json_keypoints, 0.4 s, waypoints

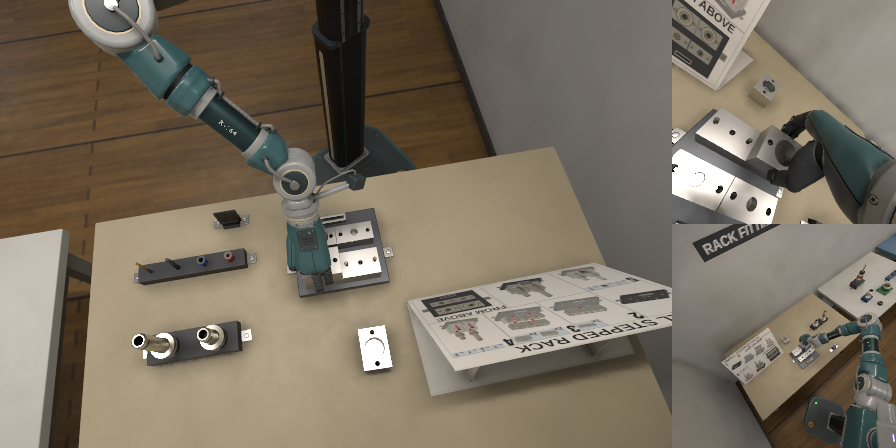R 413 -467 99, -2 -1 -100, 87 -49 -1, 50, tips 16 13 125, 24 78 125, 7 78 125, -10 43 56, -22 42 50. Base. Camera 630 -553 869, -32 20 -93, 63 78 -5
{"arm": {"points": [415.0, -466.0, 219.2, 382.8, -450.0, 99.6, 443.3, -484.3, 98.9], "thumb": [16.1, 13.5, 124.6], "index": [24.4, 78.0, 125.5], "middle": [6.7, 78.1, 125.1], "ring": [-9.9, 43.1, 56.1], "little": [-21.9, 41.7, 50.5]}, "base": [0.0, 0.0, 0.000]}

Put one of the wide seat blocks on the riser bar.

{"arm": {"points": [413.5, -465.7, 212.8, 387.7, -453.2, 93.1, 435.2, -480.2, 92.5], "thumb": [19.5, 53.6, 112.6], "index": [21.6, 57.6, 120.7], "middle": [5.5, 57.7, 118.2], "ring": [-10.0, 42.9, 56.0], "little": [-21.5, 41.8, 50.4]}, "base": [0.1, 0.0, 0.000]}
